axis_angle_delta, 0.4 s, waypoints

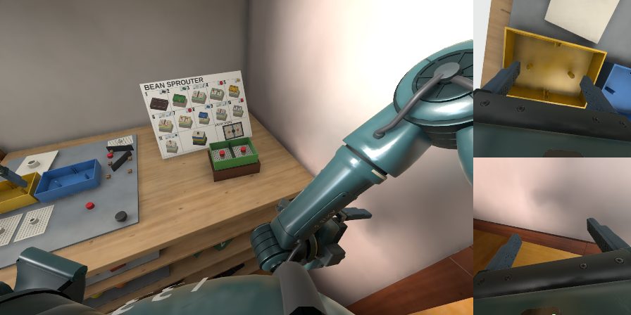R 352 -170 93, 48 -82 -33, 38 -15 91, 110. L 247 781 60, 18 16 -97, 70 -71 1, 101. Base. Camera 110 22 488, 72 19 -67, 26 -97 0

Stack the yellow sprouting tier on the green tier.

right position: 0.0 0.0 0.0
left position: 0.0 0.1 -2.7; rotation: 0.88 0.00 -0.47 0.1
base: 0.0 0.0 0.0
